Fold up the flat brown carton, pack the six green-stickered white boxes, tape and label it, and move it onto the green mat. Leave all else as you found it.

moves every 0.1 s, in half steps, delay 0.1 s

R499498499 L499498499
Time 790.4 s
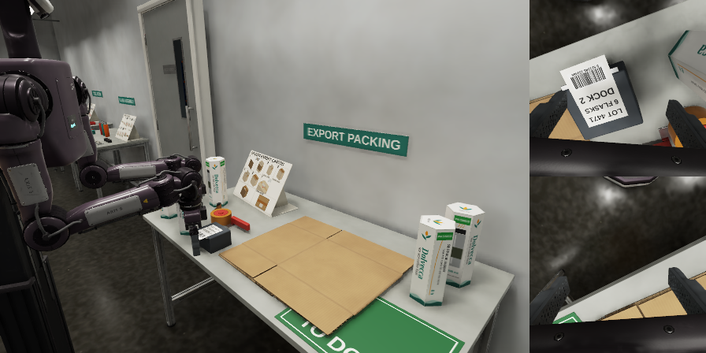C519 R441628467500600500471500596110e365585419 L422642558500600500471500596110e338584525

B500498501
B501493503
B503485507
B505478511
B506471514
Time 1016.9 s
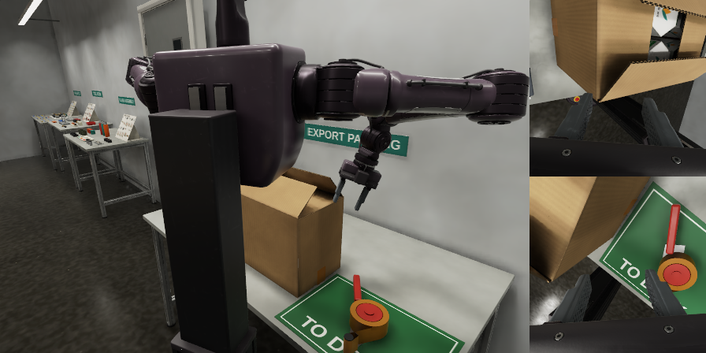C519 R561605468469595497594530483060e613516407 L469580548538582457554443439055e399497519

R522608460481502480500
R519610462482502481500
R519610465484502480500
R518610467485502481500
R517610468486502483500
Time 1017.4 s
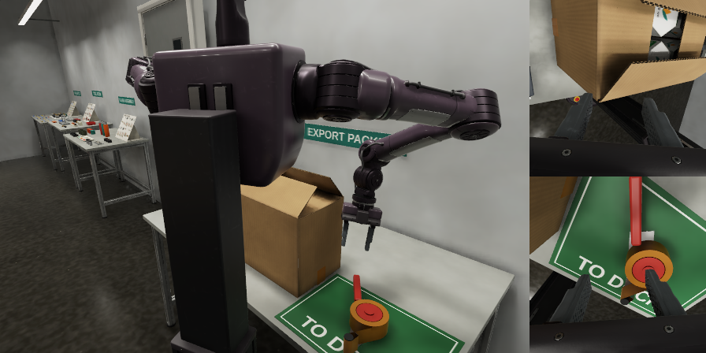C519 R567636459486597480597509478060e610527421 L469580548538582457554443439055e399497519

R514602471488502484500e474548554
R506560483493502490500
R503518494
hold
R500498497501500499500
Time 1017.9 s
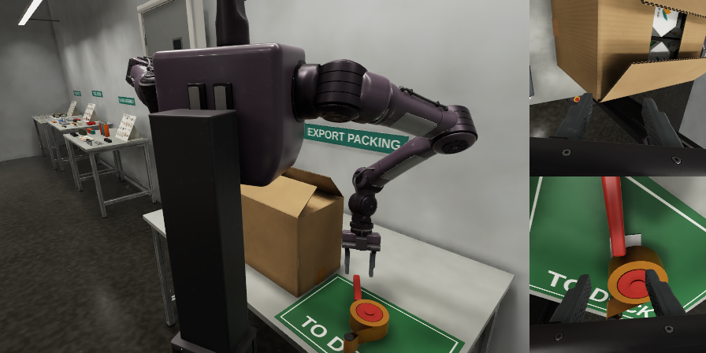C519 R569650455494596474597500476060e606534427 L469580548538582457554443439055e399497519

hold
hold
hold
hold
R499498501
R500498503
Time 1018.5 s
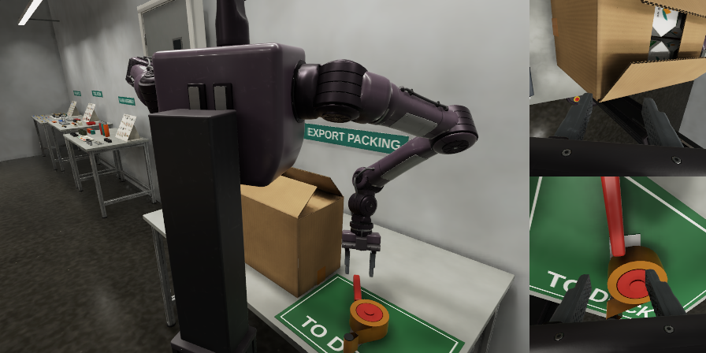C519 R569650455494597475597500476060e606534428 L469580548538582457554443439055e399497519

hold
hold
hold
R499538496
R499578496
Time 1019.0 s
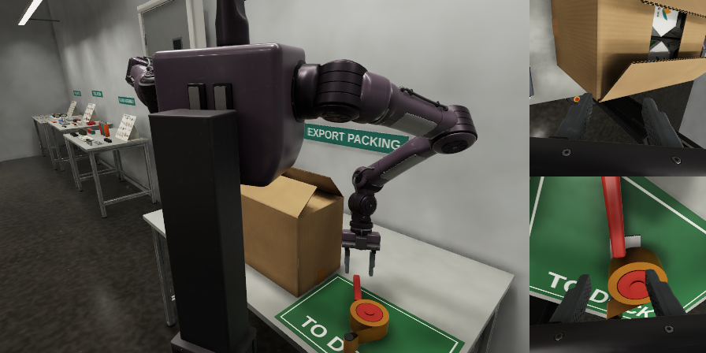C519 R569653456494597475597500476060e605536429 L469580548538582457554443439055e399497519

R500590494500502500500
R500586494500502500500
R500574494
R500558497
R500540500
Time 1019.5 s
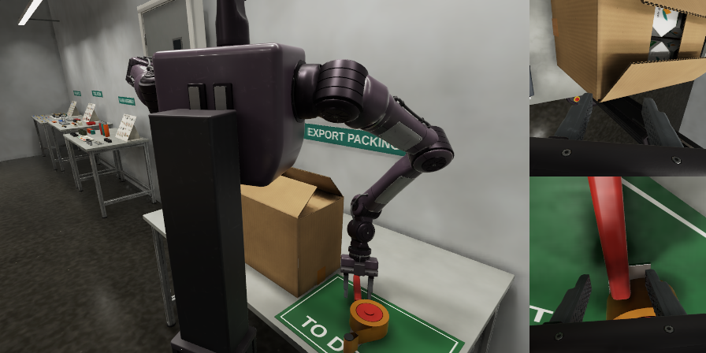C519 R569675455494596474597500476060e597548434 L469580548538582457554443439055e399497519

R499526499
hold
R501502499
R501498499500500500460
R500498497500500500460
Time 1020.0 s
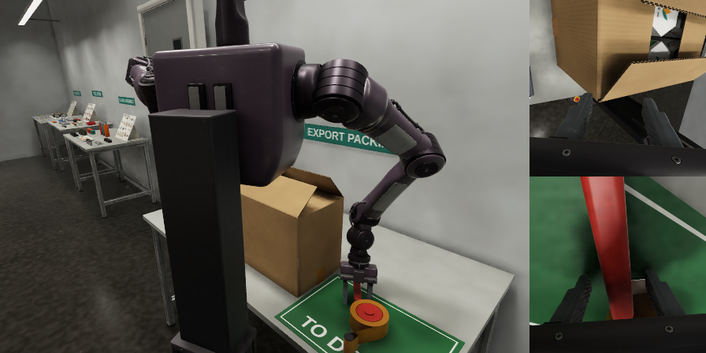C519 R569679455494596474597500476060e595550435 L469580548538582457554443439055e399497519

R499498499500500500460
R500500500500500500460
R500500500501500499460
R500498497501500499472
hold
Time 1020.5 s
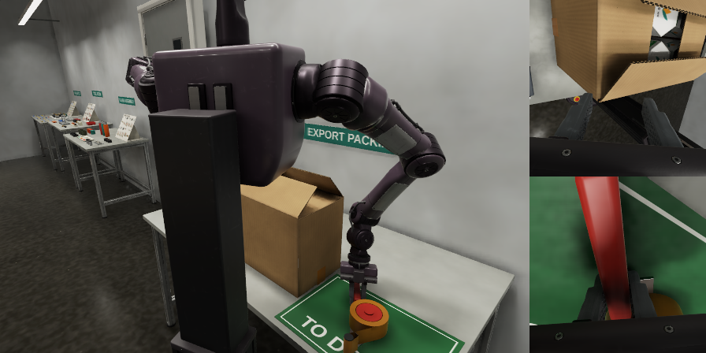C519 R569679455494597474597499476022e595550435 L469580548538582457554443439055e399497519

hold
R499496499
R499484499500502500500
R499466499
R500440497
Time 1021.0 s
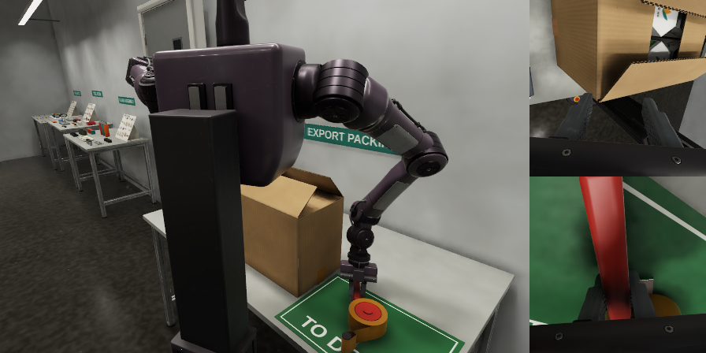C519 R569675455494597476597500475022e597548434 L469580548538582457554443439055e399497519

R500414497
R501400499e534444484
R500404497e529448487
R499442496
R499480496
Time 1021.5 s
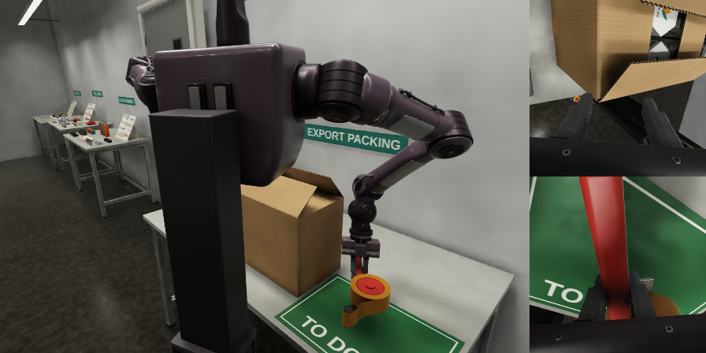C519 R569654455494597475597500475022e605536428 L469580548538582457554443439055e399497519

hold
hold
hold
R500496497497500500500
R499498496
hold
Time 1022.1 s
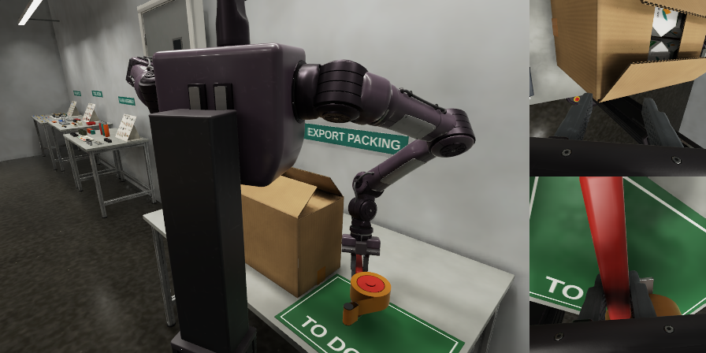C519 R569654455494597475597500475022e605536428 L469580548538582457554443439055e399497519

hold
hold
B500501498
B498506494
B496512488
B494518481
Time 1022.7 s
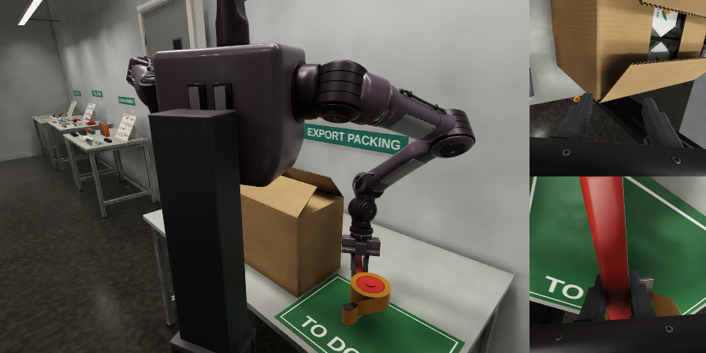C519 R568654454493597475597500474022e603536426 L470580548537582457554443438055e398497521

B492524474
B490531468
B489536462
B488541457
B486545452
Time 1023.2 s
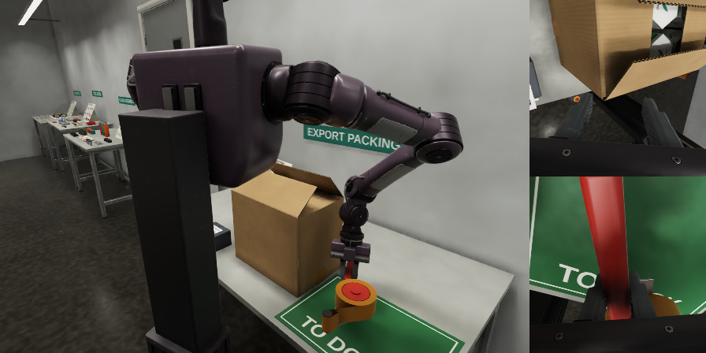C519 R555654445491597476593500463022e585536413 L468579551532582453546443432055e394497533

B485550447
B485554443
B484557440
B483560437
B483562435
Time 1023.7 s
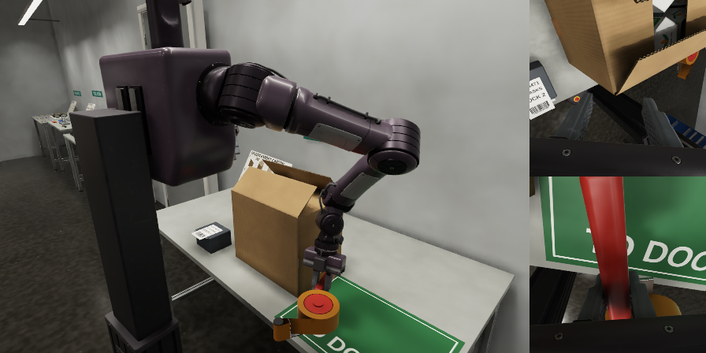C519 R530654434486597479583500444022e551536395 L468580556521582447530443424055e392497555

B482564433
B482564432
B482565432
B482565432
B482564432
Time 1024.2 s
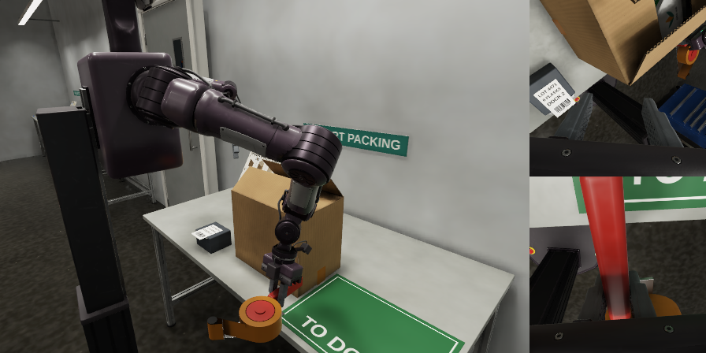C519 R497654428481597483566500425022e507536386 L468580562507582443509443419055e395497581

B483562434
B483560437
B484558439
B485554443
B485551447
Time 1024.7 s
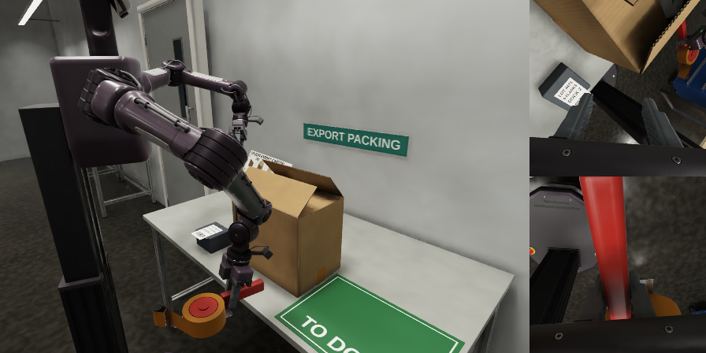C519 R466654431477597488545500411022e466536387 L470580567493582443489443419055e404497603

B486546451
B488541456
B489536462
B490531467
B492525473
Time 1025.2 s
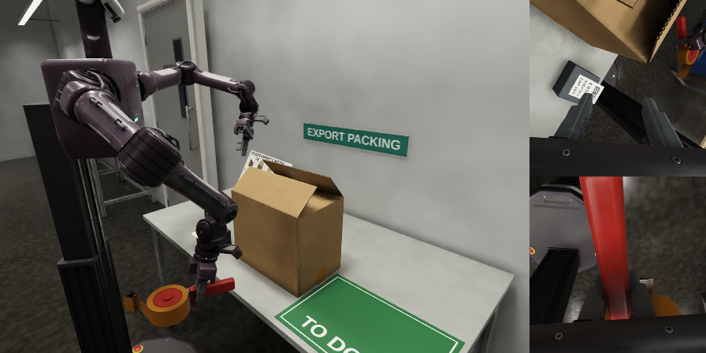C519 R445654438476597492529499404022e439536393 L473580571483582445476442422055e412497617

B494519480
B496513487
B497507493
hold
hold
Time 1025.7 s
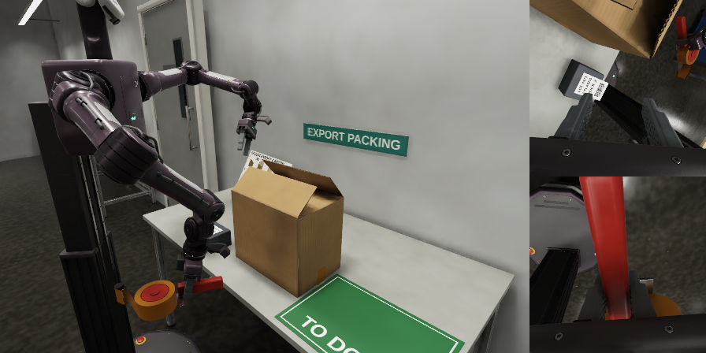C519 R438654441475597493524499403022e431536396 L474580572480582446471442423055e415497621

hold
hold
hold
hold
R540472484506496489500 L502498490497482511540
